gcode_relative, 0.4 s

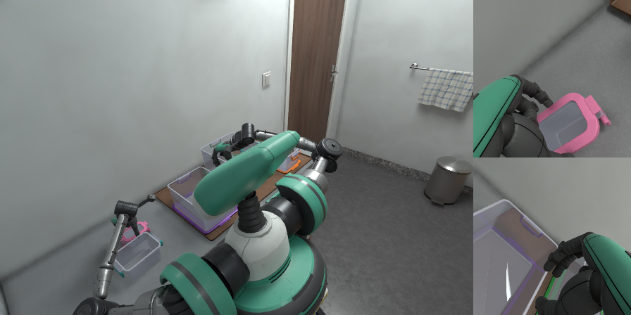R 462 -248 242, 13 2 -99, 98 17 14, 33, tips 15 22 124, 24 71 125, 7 71 125, -10 40 66, -21 39 60. L 606 150 65, -1 -1 -100, -100 2 1, 46, tips 16 -5 125, 15 -87 126, 6 -45 63, -10 -43 56, -22 -42 51. Base. Camera -253 348 866, 61 -59 -54, -72 -69 -6

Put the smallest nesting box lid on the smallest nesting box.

T2 G91 G1 X-1.4 Y1.3 Z-3.1 A0.0 B0.0 C0.0 S30.7
